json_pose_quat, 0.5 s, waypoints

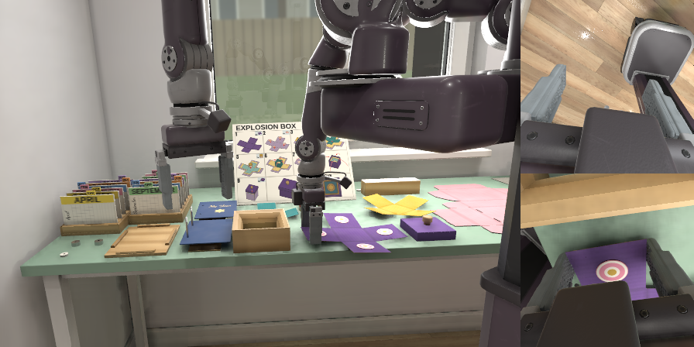R 365 55 20, 0 0 -100, 93 -36 0, 87. L 232 382 206, 0 0 -100, 0 -100 0, 94. Base. Camera -323 535 375, 87 -43 -23, -45 -89 -3
{"right": {"position": [0.365, 0.055, 0.020], "rotation": [0.000, -0.825, -0.565, 0.001], "gripper": 0.087}, "left": {"position": [0.232, 0.382, 0.206], "rotation": [0.000, 1.000, 0.000, -0.001], "gripper": 0.094}, "base": [0.000, 0.000, 0.000]}

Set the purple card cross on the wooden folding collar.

{"right": {"position": [0.369, 0.056, 0.161], "rotation": [-0.003, -0.835, -0.550, 0.002], "gripper": 0.083}}
